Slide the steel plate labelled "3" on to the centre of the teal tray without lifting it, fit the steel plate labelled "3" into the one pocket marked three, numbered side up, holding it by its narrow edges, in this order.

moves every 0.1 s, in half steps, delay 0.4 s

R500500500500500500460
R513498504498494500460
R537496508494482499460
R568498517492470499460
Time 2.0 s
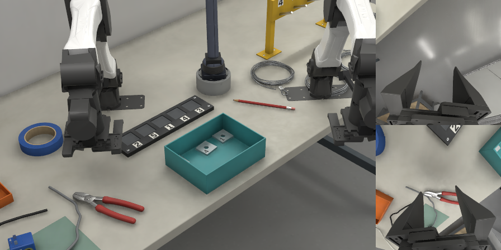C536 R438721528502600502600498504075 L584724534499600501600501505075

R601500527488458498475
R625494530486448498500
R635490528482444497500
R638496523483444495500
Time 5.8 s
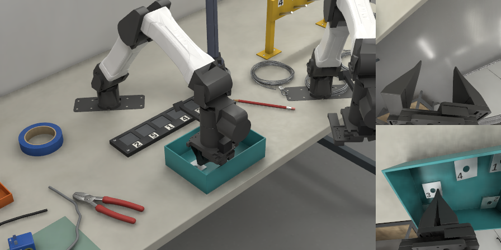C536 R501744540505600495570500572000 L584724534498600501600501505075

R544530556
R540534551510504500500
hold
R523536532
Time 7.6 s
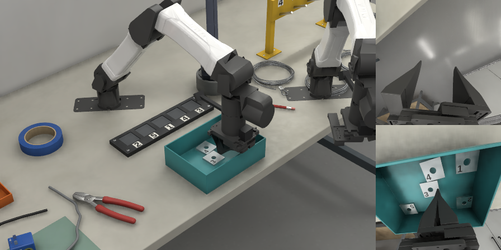C536 R513741549507600496570498572000 L584724534498600501600501505075

R493486491497500495540
R482496477492498497540
R472500471490498496540
R466506472492498497528
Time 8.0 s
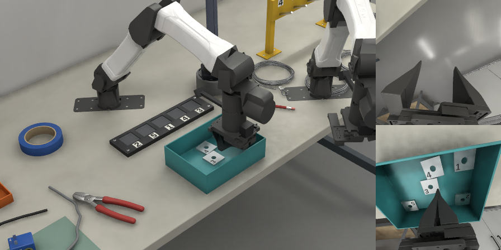C536 R512740550506600497570498571000 L584724534498600501600501505075

R468520474494498499500
R477528480498498502500
R488528486
R495526491
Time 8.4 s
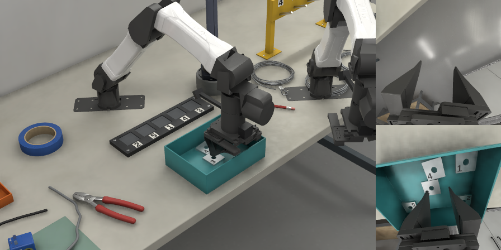C536 R510742549505600497570499572056 L584724534498600501600501505075

R495526493
R495524493
R495522493
hold
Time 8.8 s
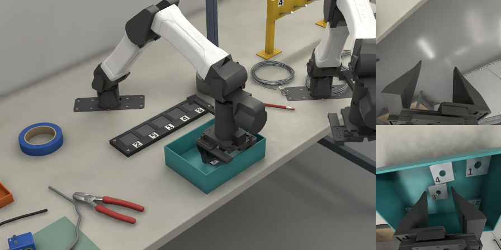C536 R508745547505600496570499572056 L584724534498600501600501505075

hold
R495488493496498499500
R495464493
R495480493
R495504493498498502500
R497514491
R499516492
R497516491
hold
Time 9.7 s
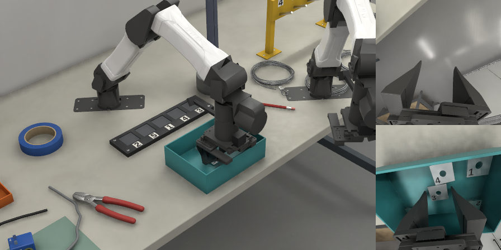C536 R507745547505600497570499572056 L584724534498600501600501505075

hold
R495480493496500499500
R495456493
R495472495
R497496495498498502500
R499508494
R499514494
hold
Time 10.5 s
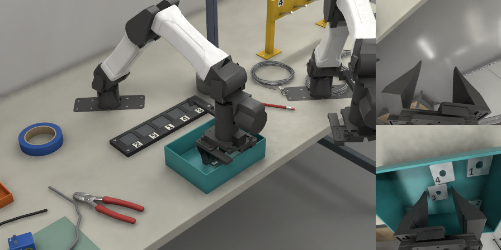C536 R507745547505600497570499572056 L584724534498600501600501505075

hold
R495510495
hold
R495502495
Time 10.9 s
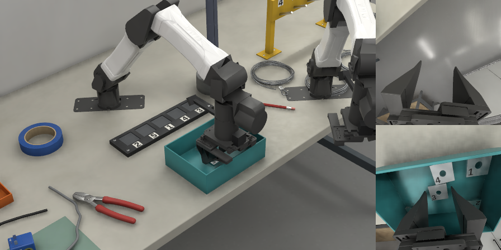C536 R508745547505600496570499572056 L584724534498600501600501505075

R495474495496500499500
R497450493
R497468493
R497492493498500502500
R499508492
R497514493
R497514493
hold
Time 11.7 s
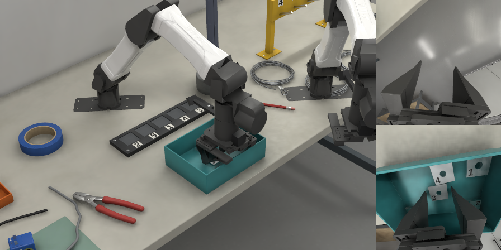C536 R507744547504600497570499572056 L584724534498600501600501505075

hold
hold
R492514497
hold
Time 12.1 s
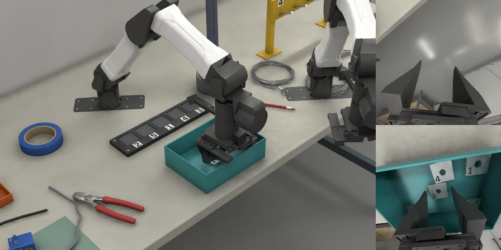C536 R508744547505600496570499572056 L584724534498600501600501505075

hold
R492514497
R492514497
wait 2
R490514498499498504474
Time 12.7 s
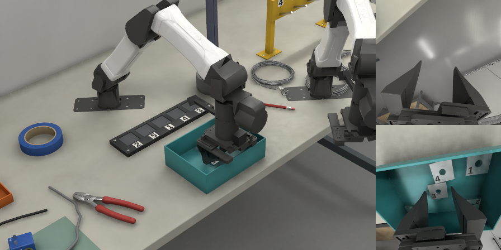C536 R508744547506600496570499572056 L584724534498600501600501505075

hold
hold
hold
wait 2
R488484502503500507500
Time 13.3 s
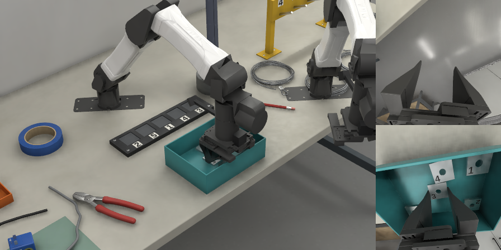C536 R508745547506600496570499572039 L584724534498600501600501505075

R485452504505500509500
R488414500
R494382499
R495378530499504504500
R488398573502508502500
R479438614502512500500
R483462639497512493500
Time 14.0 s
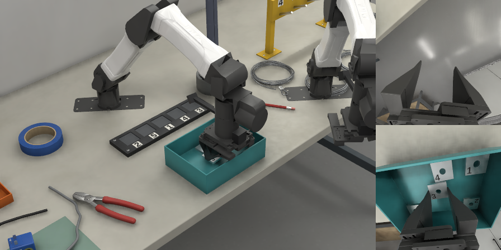C536 R508739546505600496570499572039 L584724534498600501600501505075

R481478653
R484494649494512487500
R483510641
R482522635496514487500
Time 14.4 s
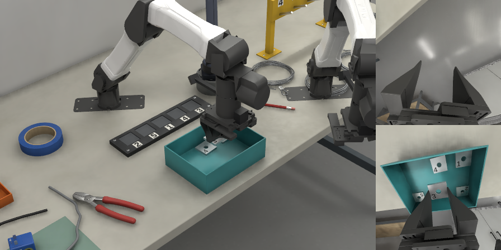C536 R508727553505600497571499571039 L584724534498600501600501505075

R477530626498512489500
R473534615
R474536599498510489500
R476536585498508489500
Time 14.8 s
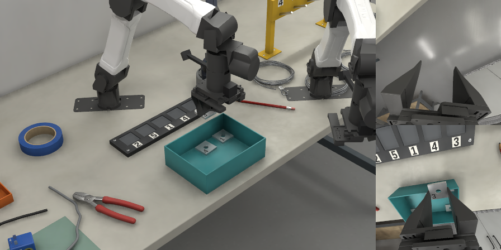C536 R503727577506600497571498570039 L584724534498600501600501505075

R481534570
R487530555497506491500
R494528538497504493500
R500528524498504498500
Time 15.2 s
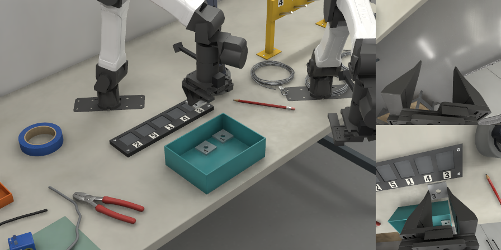C536 R497733595506600498572497569039 L584724534498600501600501505075

R504526513
R503520507
R501518504
hold
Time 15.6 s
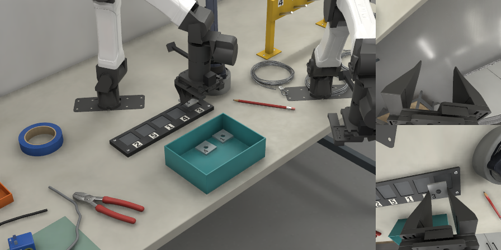C536 R494738603507600499573496569039 L584724534498600501600501505075

hold
hold
R501510504
R505514509498500500500
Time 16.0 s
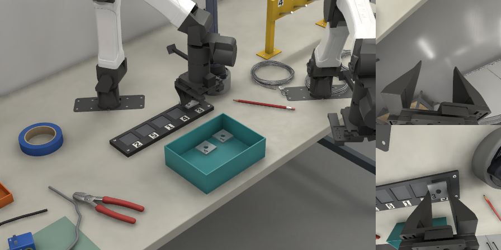C536 R494740604508600499573495568039 L584724534498600501600501505075

R506518511498498500500
R506522513
R504524511
R501524508
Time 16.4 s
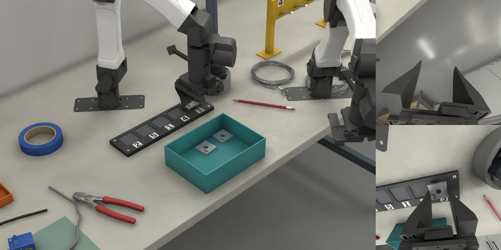C536 R495740604509600499573494568039 L584724534498600501600501505075

R499524506
R497524504
R495522503
hold
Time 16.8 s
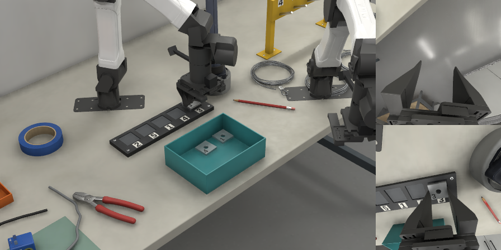C536 R496741606510600499572494569039 L584724534498600501600501505075

hold
hold
R495514503499500504510
R495514503499500504509
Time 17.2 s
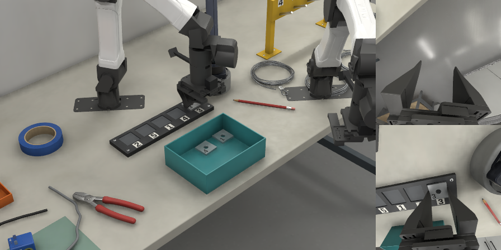C536 R496743606510600499572494569039 L584724534498600501600501505075

R492516499497500506500
hold
hold
hold
R497482495497500504500
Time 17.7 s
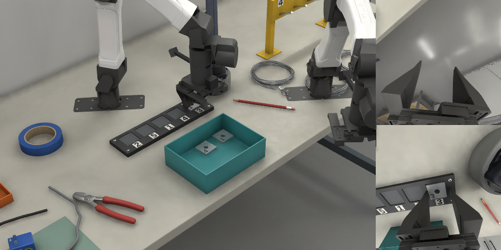C536 R497743606510599499572493569048 L584724534498600501600501505075

R500450490496498501500
R507422481495498503500
R519398469495498503500
R527394456
R525404447
R513428445
R506448450
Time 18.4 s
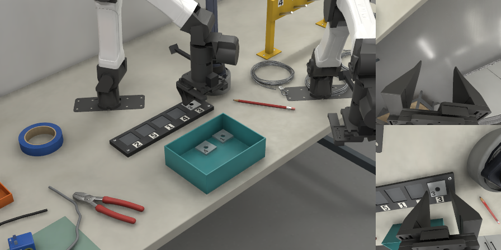C536 R498736605510599499572494569048 L584724534498600501600501505075

R498468465
hold
hold
hold
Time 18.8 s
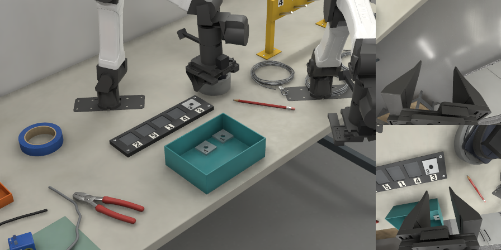C536 R504723598513599497573492568048 L584724534498600501600501505075

hold
hold
hold
hold
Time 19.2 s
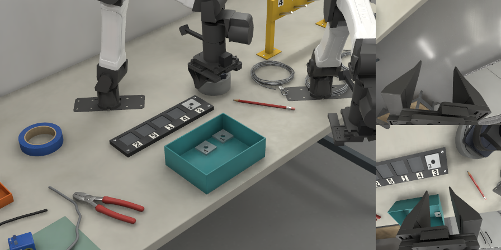C536 R504721597510599498572494569048 L584724534498600501600501505075

R502500490497500504500
hold
hold
hold
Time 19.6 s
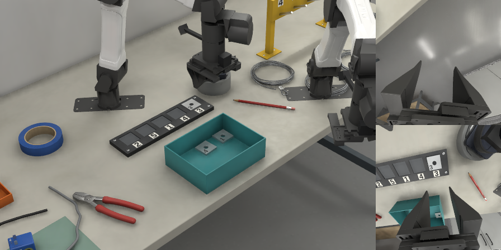C536 R503721597509600498572495569048 L584724534498600501600501505075

hold
hold
hold
hold
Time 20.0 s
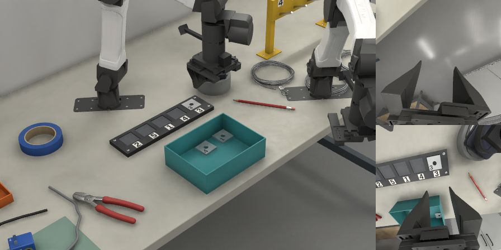C536 R503721597509600498572495569048 L584724534498600501600501505075

done
